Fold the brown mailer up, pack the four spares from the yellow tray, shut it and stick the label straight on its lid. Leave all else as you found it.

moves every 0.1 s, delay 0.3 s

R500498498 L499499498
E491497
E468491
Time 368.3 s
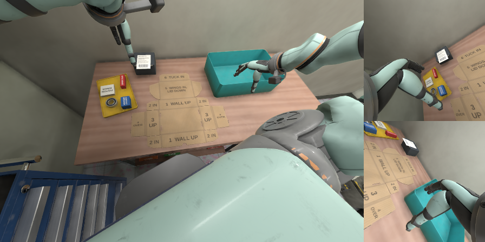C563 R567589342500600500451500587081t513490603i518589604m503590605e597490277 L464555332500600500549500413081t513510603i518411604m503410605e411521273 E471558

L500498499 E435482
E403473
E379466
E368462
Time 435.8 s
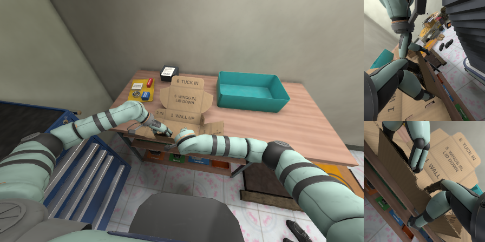C552 R499638326500600501502499600081t514494603i518588605m503590605e573592288 L473634329503600496401504511046t507490604i517431606m504432606e393582291 E506546

hold
hold
hold
hold
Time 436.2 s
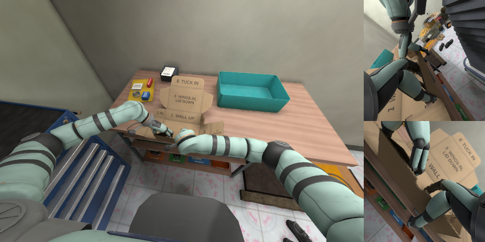C552 R499638326500600501502499600081t514494603i518588605m503590605e573592288 L473634329503600496401504511056t508495604i517427606m504425606e393582291 E506546

Lt505491501i500509500m500509500
Lm500512500
Lt505491500
Lt505503500i501493500m500493500
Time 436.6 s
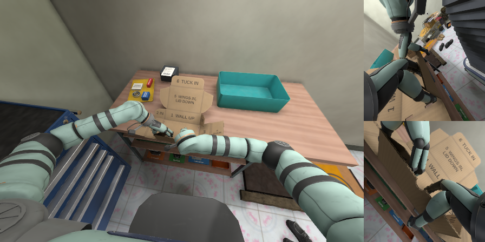C552 R499638326500600501502499600081t514494603i518588605m503590605e573592288 L473634329503600496401504511057t508495604i517427606m504425606e393582291 E506546

hold
hold
Rm499490502
hold
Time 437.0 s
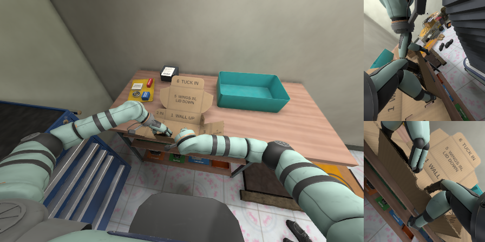C552 R499638326500600501502499600081t514494603i518588605m503590605e573592288 L473634329503600496401504511051t508494604i517430606m504431606e394582291 E506546

Lt505490500i500510499m500512499
hold
hold
Lt504502500i500493500m500491500
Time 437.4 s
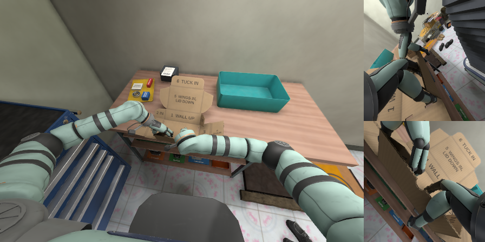C552 R499638326500600501502499600081t514494603i518588605m503590605e573592288 L473634329503600496401504511056t508496604i517427606m504427606e394582291 E506546

hold
Rt499500500
hold
Lt505490501i501510500m500511500
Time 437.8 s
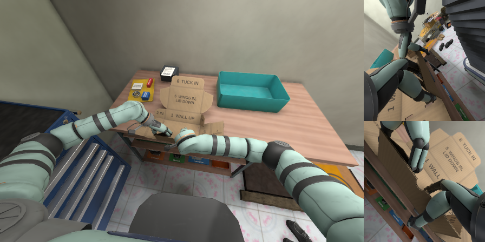C552 R499638326500600501502499600081t514494603i518588605m503590605e573592288 L473634329503600496401504511054t508495604i517428605m504428605e394582291 E506546

hold
hold
Rt501500500 Lt504502501i500493500m500491500
hold
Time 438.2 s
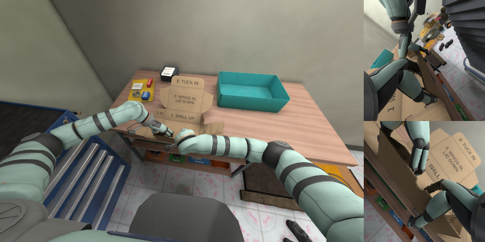C552 R499638326500600501502499600081t513494603i518588605m503590605e573592288 L473634329503600496401504511049t508494604i517432605m504433605e394582291 E506546

Lt504502500
Rm500490503
Lt505489500i501510500m500512500
Lt505488500i501511500
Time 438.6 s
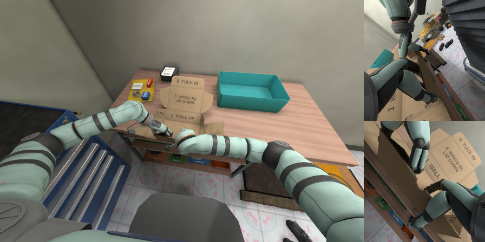C552 R499638326500600501502499600081t513494603i518588605m503590605e573592288 L473634329503600496401504511058t508497605i517426605m504425606e393582291 E506546

hold
Lt504501501i500494500m500492500
hold
Lt504502500
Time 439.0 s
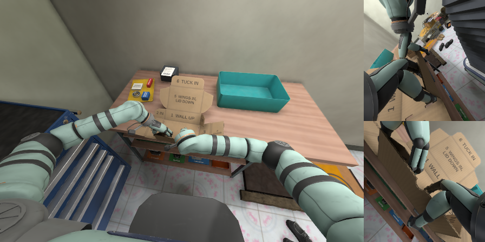C552 R500638326500600501502499600081t513494603i518588605m504590605e573592288 L473634329503600496401504511047t509494604i517433606m504435606e394582291 E506546

Lm500496499
Rm499490503
hold
Lt505500501
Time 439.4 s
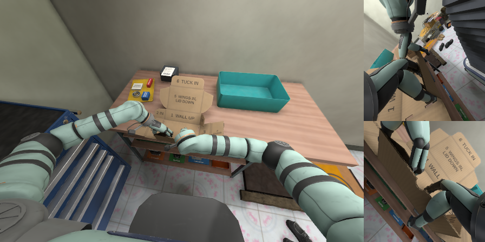C552 R499638326500600501502499600081t514494603i518588605m504590605e573592288 L473634329503600496401504511056t508496604i517427606m504426606e393582291 E506546

hold
Lt505490500i501510499m500512500
hold
Lt505489500m500510500
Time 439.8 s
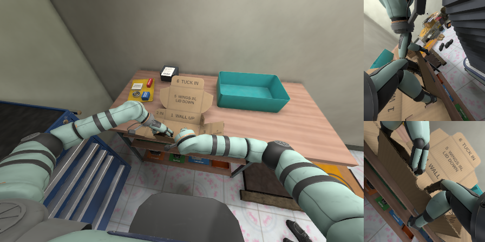C552 R499638326500600501502499600081t514494603i518588605m504590605e573592288 L473634329503600496401504511058t508496604i517426606m504425605e393582291 E506546

Lt504501500i500493500m500492500
Lm500489500
Rm499491502 Lt504503500
hold
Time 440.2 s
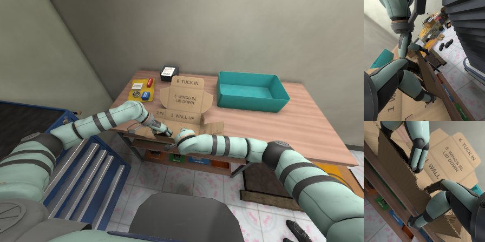C552 R499638326500600501502499600081t513494603i518588605m503590605e573592288 L473634329503600496401504511045t509492604i517433605m504436605e394582291 E506546

hold
hold
Lt505490501i501510500m500512500
hold
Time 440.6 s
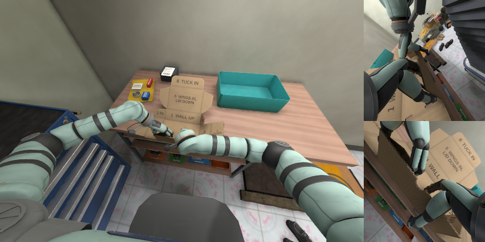C552 R499638326500600501502499600081t514494603i518588605m503590605e573592288 L473634329503600496401504511057t508496604i517426605m504425605e393582291 E506546

hold
Lt504502500i500494500m500491500
L501499500500498500500i500492500
L502499503501494500500
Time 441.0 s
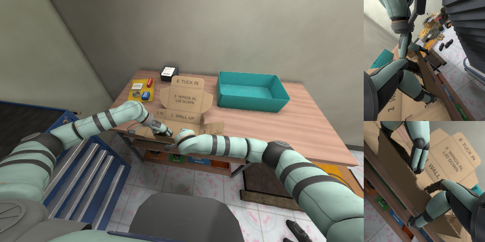C552 R499638326500600501502499600081t514494603i518588605m503590605e573592288 L473634329503600496401504511047t509493604i517432605m504435605e394582291 E506546

L502499506501490499500
L502499508502489499500t504501501
L503498508502488499500t504500501i500499500
L504498508501488499500t504499500
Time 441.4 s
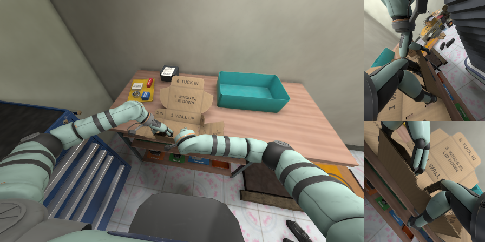C552 R499638326500600501502499600081t514494603i518588605m503590605e573592288 L473634330503600497400504505059t509497604i517426605m504425605e393582290 E506546

L504499507501488499500t503498500
L505500506501488500500
L505500505500489500500t502497500
L506501505500489500500
